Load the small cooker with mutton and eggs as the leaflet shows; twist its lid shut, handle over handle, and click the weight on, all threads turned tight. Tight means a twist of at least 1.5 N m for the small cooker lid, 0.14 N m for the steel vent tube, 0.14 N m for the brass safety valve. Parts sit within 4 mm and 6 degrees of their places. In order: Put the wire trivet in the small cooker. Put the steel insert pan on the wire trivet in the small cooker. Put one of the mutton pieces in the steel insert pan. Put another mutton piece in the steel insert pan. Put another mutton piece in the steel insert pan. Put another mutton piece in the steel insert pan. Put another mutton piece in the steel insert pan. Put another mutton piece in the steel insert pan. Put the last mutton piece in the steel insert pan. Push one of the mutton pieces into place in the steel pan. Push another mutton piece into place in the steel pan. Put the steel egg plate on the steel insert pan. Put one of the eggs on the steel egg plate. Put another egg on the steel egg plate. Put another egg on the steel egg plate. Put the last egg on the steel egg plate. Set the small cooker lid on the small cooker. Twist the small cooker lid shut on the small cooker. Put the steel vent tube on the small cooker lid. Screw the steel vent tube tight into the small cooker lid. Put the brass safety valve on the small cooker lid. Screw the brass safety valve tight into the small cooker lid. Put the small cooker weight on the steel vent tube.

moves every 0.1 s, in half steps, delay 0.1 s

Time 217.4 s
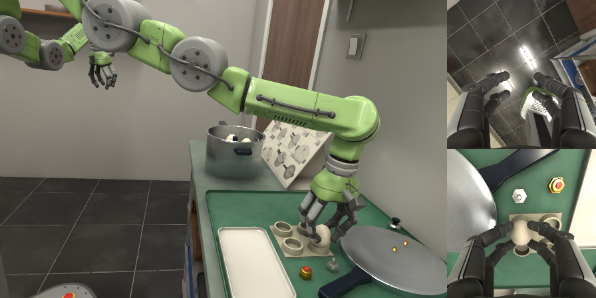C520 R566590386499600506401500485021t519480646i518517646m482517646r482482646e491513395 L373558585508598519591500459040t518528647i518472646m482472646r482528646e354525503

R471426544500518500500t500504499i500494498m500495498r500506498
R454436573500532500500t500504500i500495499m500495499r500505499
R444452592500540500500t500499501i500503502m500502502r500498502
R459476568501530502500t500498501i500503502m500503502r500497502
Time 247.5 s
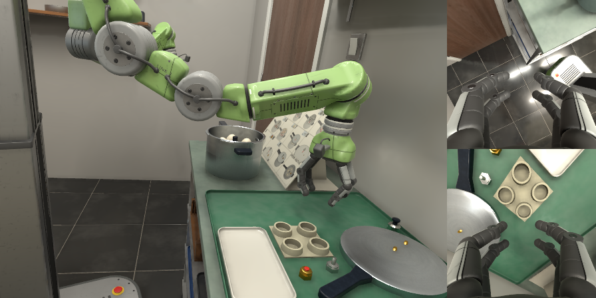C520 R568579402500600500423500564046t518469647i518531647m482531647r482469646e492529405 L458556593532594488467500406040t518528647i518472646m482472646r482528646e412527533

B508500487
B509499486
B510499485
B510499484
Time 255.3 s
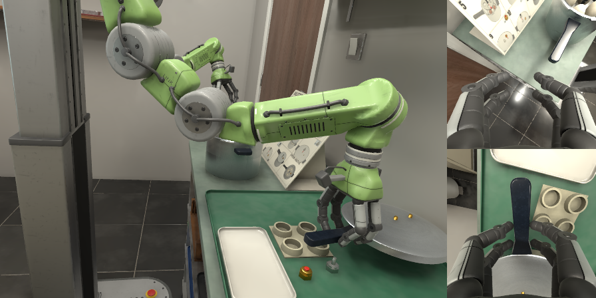C520 R568582379500600499470501595026t518479645i518522646m482523646r482477646e492537396 L511564572534584459420502439040t518528647i518472646m482472646r482528646e451527533

R455464618500554496500 L480530479486536482500
R455464618500554496500 L479528477486536482500
R455466618503554496500 L479528477486534482500
R454466616503554496500 L482524478487530484500
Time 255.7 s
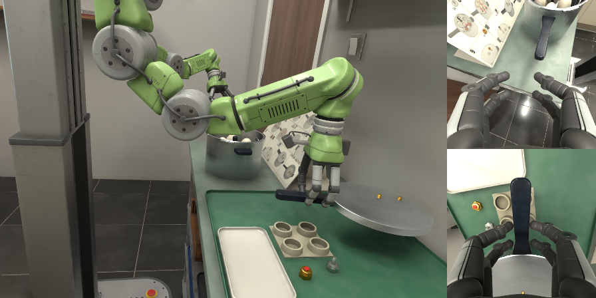C520 R559576402502600497507503600026t518479645i518522646m482523646r482477646e484540405 L507570567531575442408508461040t518528647i518472646m482472646r482528646e451524536

R454464616503554496500 L485522480488526486500
R455464618500554496500 L487516484492522488500
R454464616500552496500 L490512489494516492500
R454464616500552496500 L493504495
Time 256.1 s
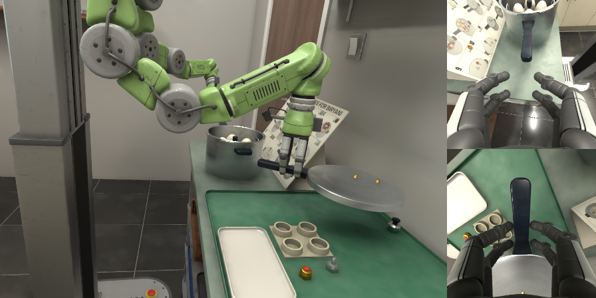C520 R550570426502600497543502590026t518479645i518522646m482523646r482477646e479535412 L504574563527568431404515477040t518528647i518472646m482472646r482528646e452521539

R454464616500554496500 L495500496
R454466616500554496500
R453468614500554496500
R448472612500554496500
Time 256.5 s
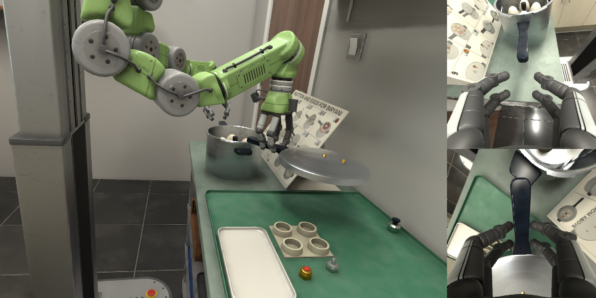C520 R541564450502600495573502568026t518479645i518522646m482523646r482477646e477528419 L504574563526567430404515479040t518528647i518472646m482472646r482528646e452520539

R443476612500552496500
R440484610500534496500
R434490608e486458539 Le505482506
R428500605499490498500e482462539
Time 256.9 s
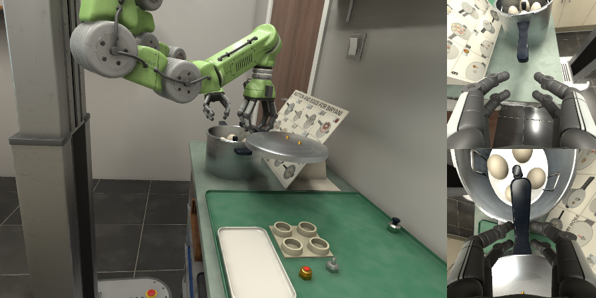C520 R530560473503600495590500544026t518479645i518522646m482523646r482477646e475523427 L504575563526567430404515478040t518528647i518472646m482472646r482528646e452520539

R426506601502472499500e483482540
R428512591502464499500e485506541 Le503486505
R435514579499466498500e487508540
R449510558499474498500e490504532
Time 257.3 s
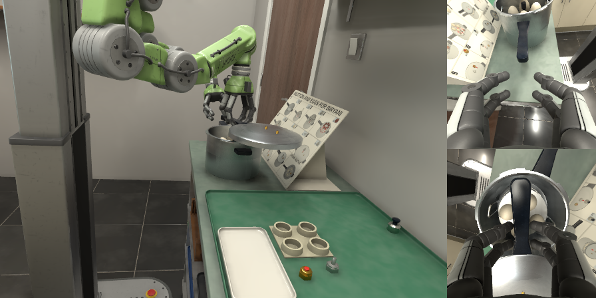C520 R516562493503600496581500559026t518479645i518522646m482523646r482477646e472521435 L504574563526567430404515478040t518528647i518472646m482472646r482528646e453518539

R464508539499482498500e491500522
R481502519499490498500
hold
R496498497499498498500
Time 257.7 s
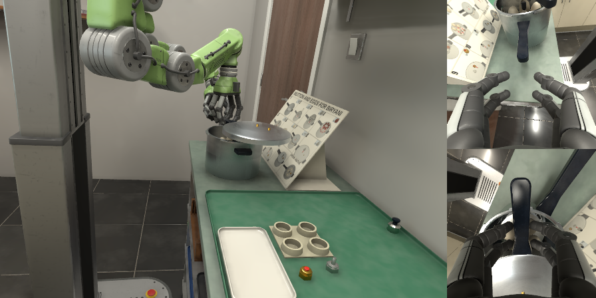C520 R510564501504600496574500567026t518479645i518522646m482523646r482477646e471522438 L504575563526567430404515478040t518528647i518472646m482472646r482528646e453518539

R498496496
R496496500t500536479i500449464m500448463r500551464
R484496513 L500502491496502497500
R470500529 L501506484494502496500
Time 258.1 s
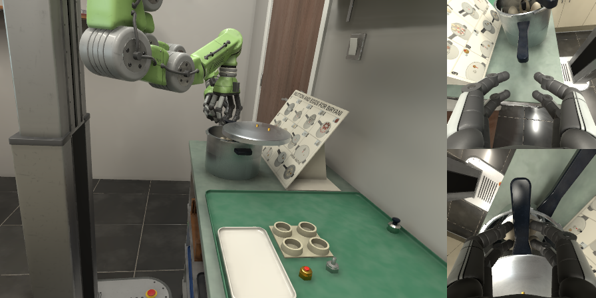C520 R509564501504600496574500568026t518479645i518522646m482523646r482477646e470522438 L504574563526567430404515479040t518528647i518472646m482472646r482528646e453518539

R458500544 L503510476489500497500
R451500552501500497500 L506512472487500496500
R448500552 L506516468483500493500
R451502545502500499500 L507516465483500493500
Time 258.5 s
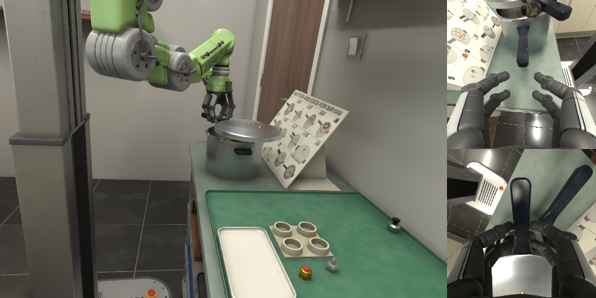C520 R501565511504600497573499568026t518479645i518522646m482523646r482477646e468522444 L505577558527560425404516478040t518528647i518472646m482472646r482528646e453520539

R465508532 L508516462485500492500
R480516517 L508516462486500494500
R492518506 L505514466488500495500
R496516500 L503512471491500496500
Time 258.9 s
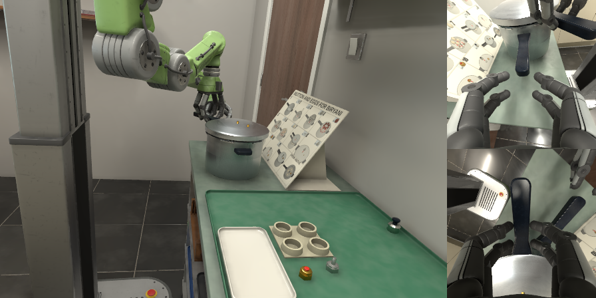C520 R495568517503600498574499568026t518479645i518522646m482523646r482477646e467524447 L507581551530550419405518476040t518528647i518472646m482472646r482528646e453522538

R496512497 L502508479494500496500
R498512496 L501506484495500498500
L499502489
hold
